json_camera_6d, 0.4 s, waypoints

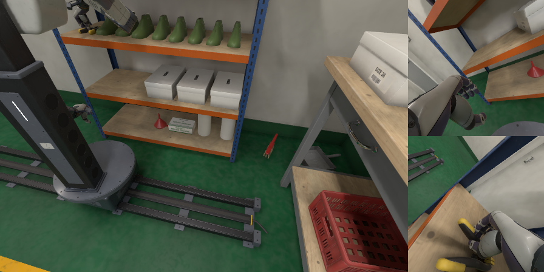R -728 -670 1157, 8 54 83, -92 -28 27, 9, tips 18 35 124, 22 59 126, 5 59 126, -12 58 121, -27 55 110. L -686 -112 1104, -2 46 89, 22 87 -44, 48, tips 15 -16 124, 21 -78 126, 4 -79 126, -12 -79 121, -28 -81 109. Base. Camera 1174, 3 -74 -67
{"right": {"position": [-0.728, -0.670, 1.157], "rotation": [-0.383, 0.791, -0.478, -0.920, -0.280, 0.273], "gripper": 0.009, "thumb": [0.018, 0.035, 0.124], "index": [0.022, 0.059, 0.126], "middle": [0.005, 0.059, 0.126], "ring": [-0.012, 0.058, 0.121], "little": [-0.027, 0.055, 0.110]}, "left": {"position": [-0.686, -0.112, 1.104], "rotation": [0.974, -0.189, 0.124, 0.224, 0.869, -0.440], "gripper": 0.048, "thumb": [0.015, -0.016, 0.124], "index": [0.021, -0.078, 0.126], "middle": [0.004, -0.079, 0.126], "ring": [-0.012, -0.079, 0.121], "little": [-0.028, -0.081, 0.109]}, "base": [0.000, 0.000, 0.000]}

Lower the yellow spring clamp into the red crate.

{"right": {"position": [-0.757, -0.697, 1.136], "rotation": [-0.382, 0.792, -0.477, -0.920, -0.280, 0.273], "gripper": 0.000, "thumb": [0.019, 0.070, 0.106], "index": [0.019, 0.035, 0.114], "middle": [0.005, 0.047, 0.120], "ring": [-0.012, 0.055, 0.120], "little": [-0.027, 0.055, 0.110]}, "left": {"position": [-0.687, -0.112, 1.104], "rotation": [0.974, -0.190, 0.124, 0.226, 0.869, -0.440], "gripper": 0.048, "thumb": [0.015, -0.016, 0.124], "index": [0.021, -0.078, 0.126], "middle": [0.004, -0.079, 0.125], "ring": [-0.012, -0.079, 0.121], "little": [-0.027, -0.082, 0.109]}, "base": [0.000, 0.000, 0.000]}
